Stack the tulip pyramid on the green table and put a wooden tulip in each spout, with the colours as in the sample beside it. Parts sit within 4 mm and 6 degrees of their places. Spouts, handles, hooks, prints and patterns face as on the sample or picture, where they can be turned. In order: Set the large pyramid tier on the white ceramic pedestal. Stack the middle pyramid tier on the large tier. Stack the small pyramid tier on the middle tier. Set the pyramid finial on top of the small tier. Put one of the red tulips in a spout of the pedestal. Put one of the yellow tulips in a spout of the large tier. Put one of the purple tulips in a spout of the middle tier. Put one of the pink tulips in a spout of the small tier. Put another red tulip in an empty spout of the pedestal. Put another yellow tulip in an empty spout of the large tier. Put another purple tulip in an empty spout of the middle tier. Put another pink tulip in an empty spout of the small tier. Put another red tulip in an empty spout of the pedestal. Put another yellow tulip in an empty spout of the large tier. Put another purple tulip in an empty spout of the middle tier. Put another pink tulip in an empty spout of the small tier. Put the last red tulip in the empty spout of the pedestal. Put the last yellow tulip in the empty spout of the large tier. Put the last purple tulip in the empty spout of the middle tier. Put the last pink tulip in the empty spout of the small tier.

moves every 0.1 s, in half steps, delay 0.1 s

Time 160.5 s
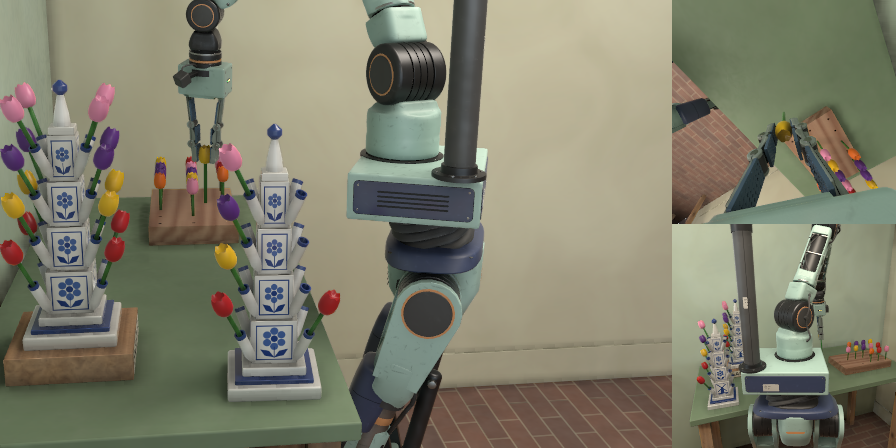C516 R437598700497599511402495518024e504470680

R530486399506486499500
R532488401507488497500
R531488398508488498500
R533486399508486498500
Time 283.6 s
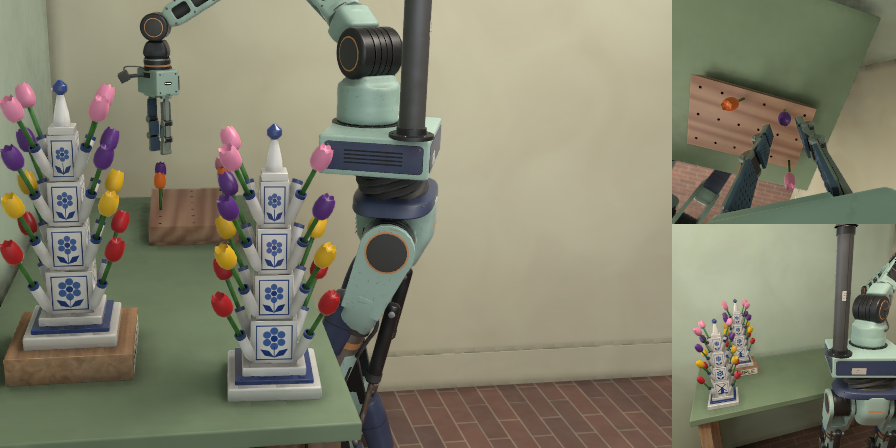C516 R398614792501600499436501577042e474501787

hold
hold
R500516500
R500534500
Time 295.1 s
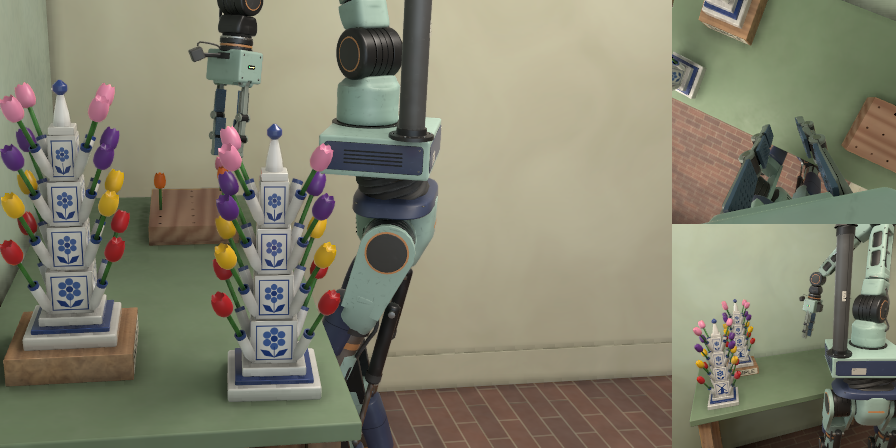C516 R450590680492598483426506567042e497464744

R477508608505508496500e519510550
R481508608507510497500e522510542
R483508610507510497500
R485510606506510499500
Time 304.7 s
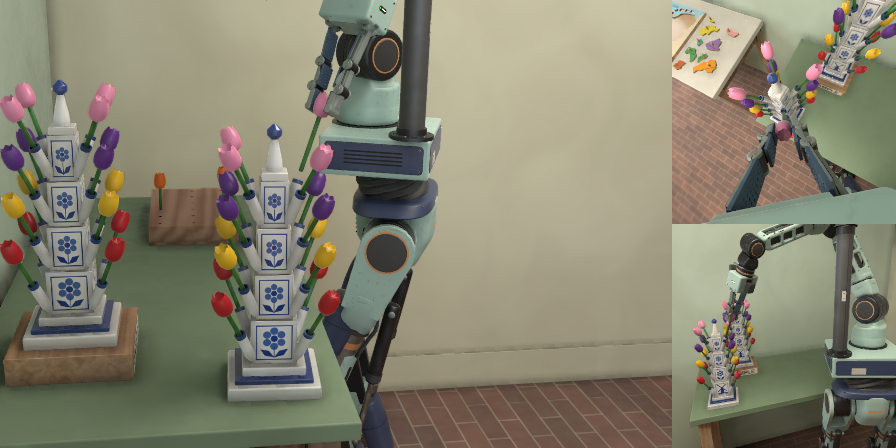C516 R495553589469588465423499564024e494467696

hold
hold
R498508496
R495518494
R492522490
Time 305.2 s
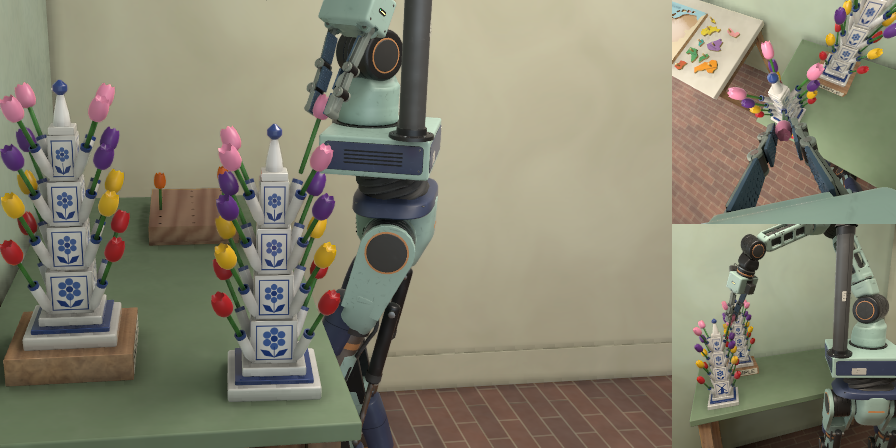C516 R495554589469588464423499564024e493467695

R493520493
R493518493
R494520491
R494520491
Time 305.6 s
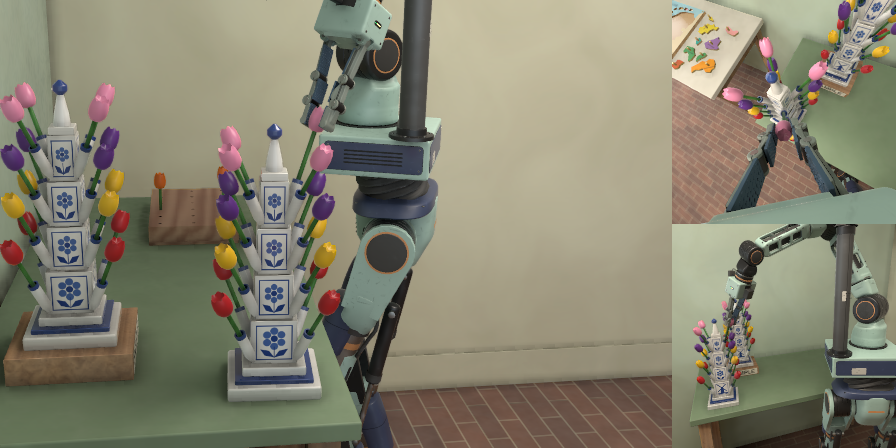C516 R493558588469588464423499564024e491469693

R491520492
R493520493
R495516494
R498510496
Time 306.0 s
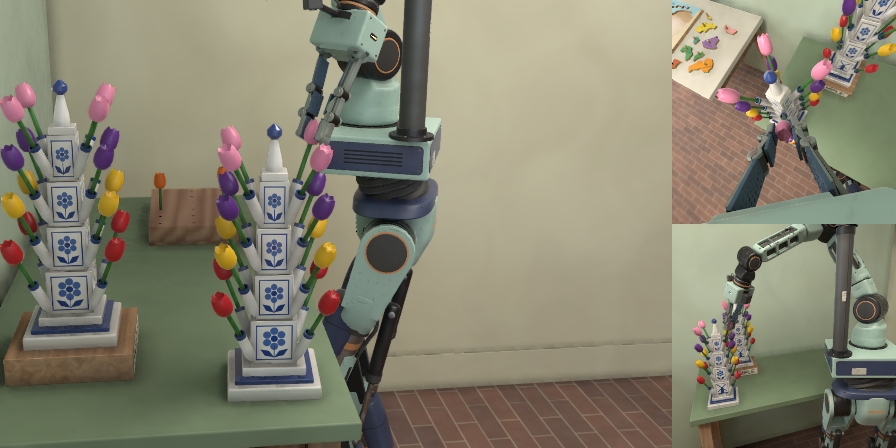C516 R492563586469588464423499564024e490471690

hold
hold
hold
R499500502500502500517
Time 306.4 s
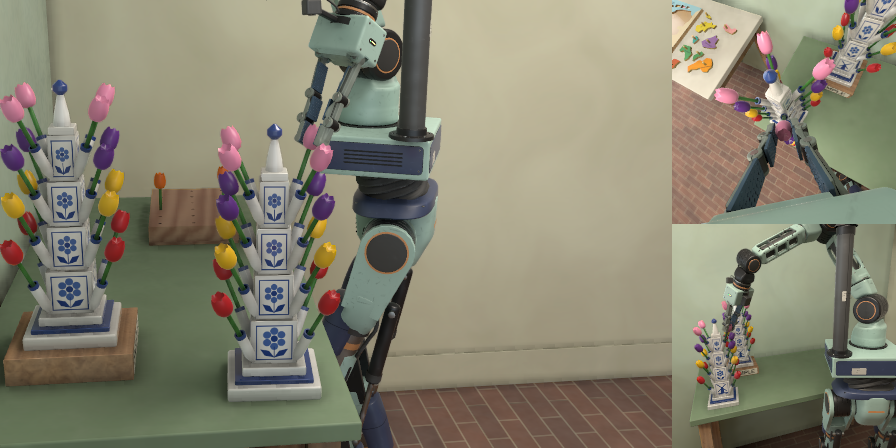C516 R491564585469588464423499564024e489471689

hold
R500500500
hold
hold
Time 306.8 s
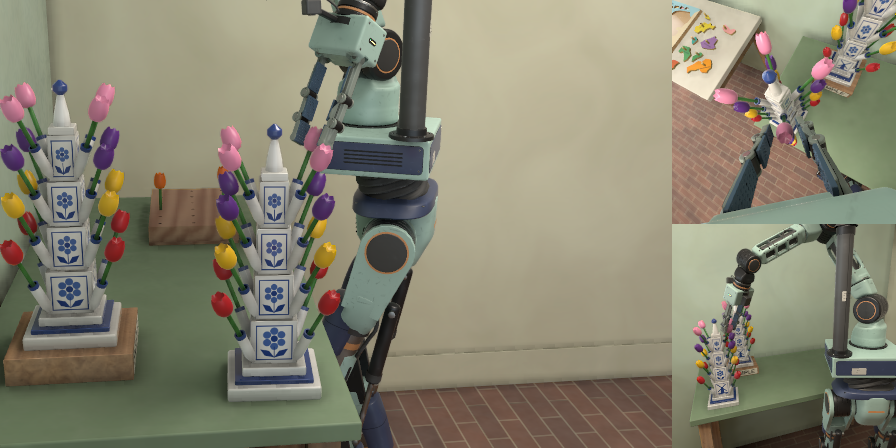C516 R491564585469588464424499565041e490471689

hold
R505486506
R511468512500500500519
R520446521
R525430527e525476541
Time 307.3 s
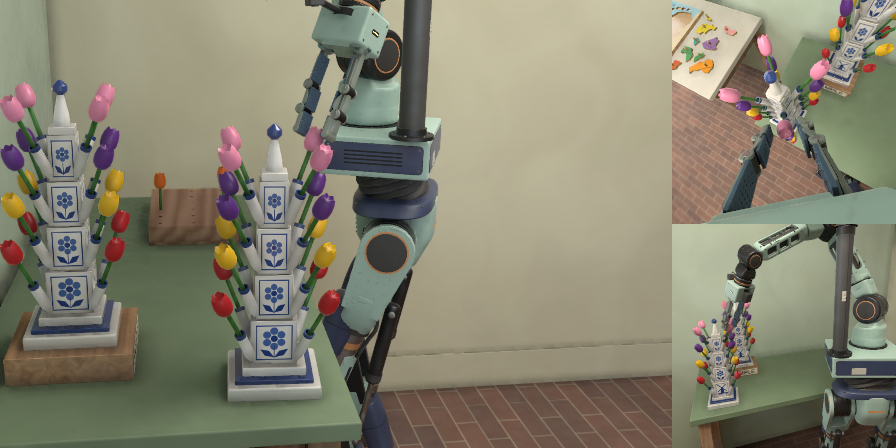C516 R492561586469588464424499565042e491470691

R528418534e530474548
R531414536e536474549
R531418533e527480543
R527428528e507490532
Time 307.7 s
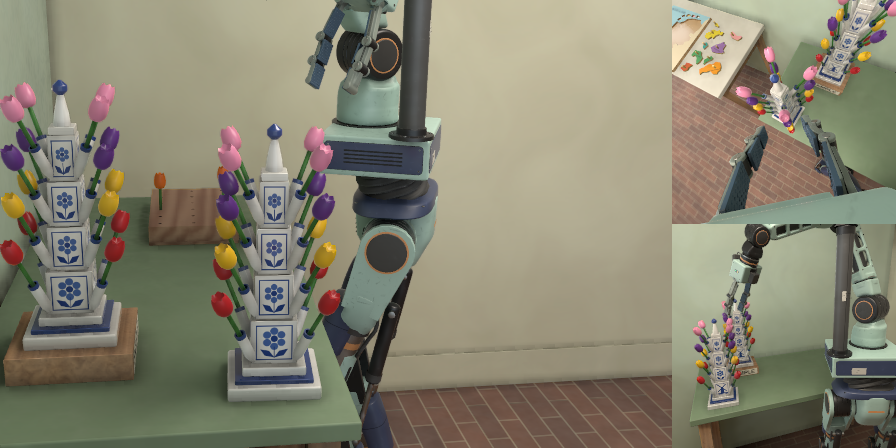C516 R499541594469588464424499565060e498464701

R517446521e492498519
R510464514e483504508
R505484506
hold
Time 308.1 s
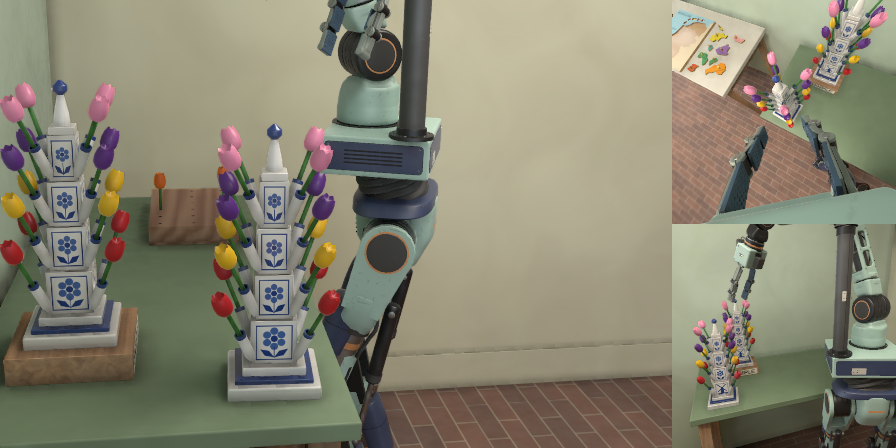C516 R503531598469588464424499565060e498463707

R500500500
hold
hold
hold
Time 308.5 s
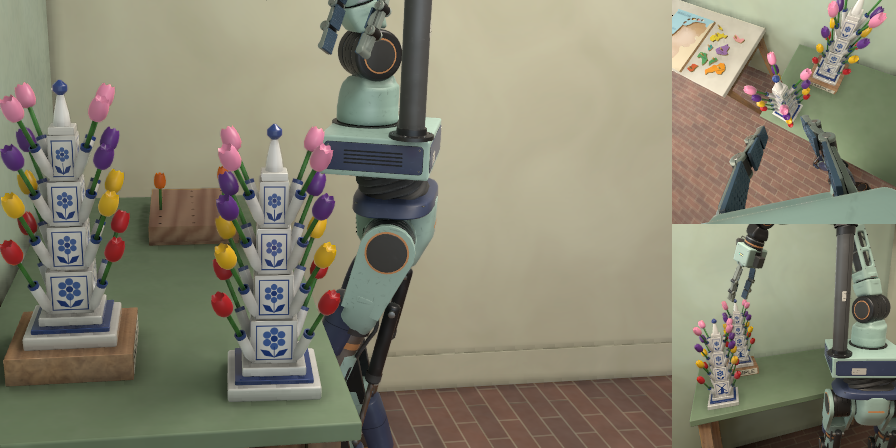C516 R503531598469588464424499565060e497463707

hold
hold
hold
hold
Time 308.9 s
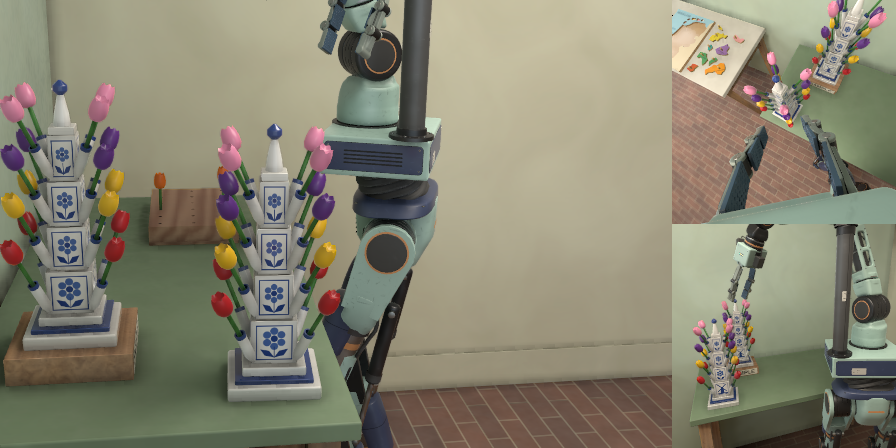C516 R503531598469588464424499565060e497463707

done
